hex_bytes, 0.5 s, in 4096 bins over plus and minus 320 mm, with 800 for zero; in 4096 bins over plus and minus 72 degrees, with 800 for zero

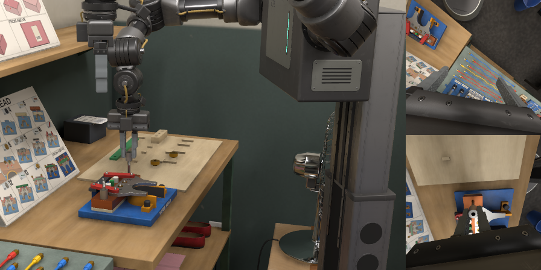R -193 544 1669, 0 100 0, 100 0 -7, 18. L -194 244 1210, 0 100 0, 16 0 -99, 110. Base. Camera 665, 1 28 96, 100 -3 0

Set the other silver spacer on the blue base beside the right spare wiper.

7FE7FE81A800800800FFF800800800800800800000800800800
